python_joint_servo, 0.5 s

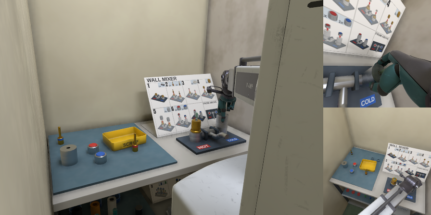R joints 28 84 90 -5 -48 8, 650 -313 100, -1 -1 -100, 83 -55 0, 46, tips 14 17 122, 24 78 123, 6 80 123, -8 28 64, -17 31 57. Torso joints 699. Base. Camera -147 353 433, 88 -39 -28, -40 -92 2
arm.servo_j([0.483, 1.469, 0.090, -0.095, -0.833, 0.142])
arm.gripper.move(0.046)
arm.move_thumb(0.014, 0.017, 0.122)
arm.move_index(0.024, 0.078, 0.123)
arm.move_middle(0.006, 0.080, 0.123)
arm.move_ring(-0.008, 0.028, 0.064)
arm.move_little(-0.017, 0.031, 0.057)
torso.move(0.699)
base.move(0.000, 0.000, 0.000)

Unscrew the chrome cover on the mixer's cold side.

arm.servo_j([0.631, 1.477, 0.138, 0.575, -1.128, -1.105])
arm.gripper.move(0.031)
arm.move_thumb(0.016, 0.054, 0.108)
arm.move_index(0.022, 0.060, 0.121)
arm.move_middle(0.006, 0.057, 0.116)
arm.move_ring(-0.008, 0.028, 0.063)
arm.move_little(-0.017, 0.031, 0.058)
